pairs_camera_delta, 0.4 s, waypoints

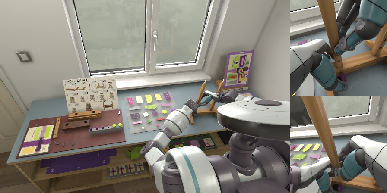R 435 50 1404, -66 58 47, -7 -68 73, 12, tips 20 40 152, 29 73 154, 6 73 154. L 416 131 1466, 37 67 65, 11 66 -74, 56, tips 21 -6 153, 21 -110 154, 9 -55 93. Base. Camera 1112, 2 -75 -67

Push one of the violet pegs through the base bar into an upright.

R: position x=-1 y=+4 z=+2 rotation rx=-0.4 ry=-0.1 rz=-0.4 grip=-12 thumb thumb_x=+4 thumb_y=+26 thumb_z=-10 index index_x=+0 index_y=-22 index_z=-9 middle middle_x=+0 middle_y=-6 middle_z=-2 | L: position x=+4 y=+9 z=+8 rotation rx=+0.0 ry=-0.1 rz=+0.0 thumb thumb_x=+0 thumb_y=-1 thumb_z=+0 index index_x=+0 index_y=+1 index_z=+0 middle middle_x=+0 middle_y=+1 middle_z=+0 | base forward=+0 left=+0 turn_left=+0.0
